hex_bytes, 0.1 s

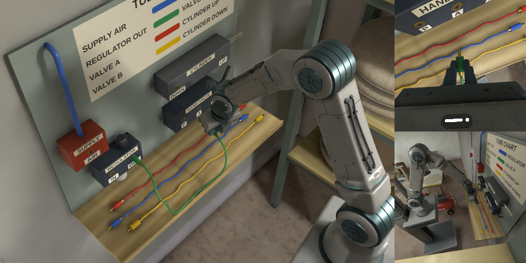R 43 1054 935, -15 94 29, 88 0 47, 14. Base. Camera 1179, -1 75 66, 100 1 0

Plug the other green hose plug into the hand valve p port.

85C7797F284281573CFF5800800800
